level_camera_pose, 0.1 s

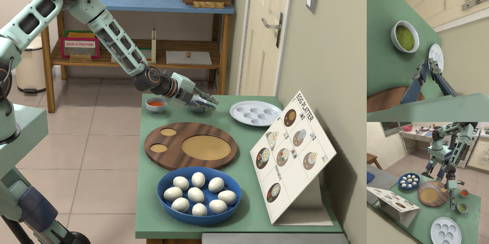R 129 757 1539, 75 49 45, 42 -87 25, 10. Camera 819, 2 48 88, 100 -5 0
R532689635575549545542413525010

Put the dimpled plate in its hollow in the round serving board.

R533689635577549541543413524010
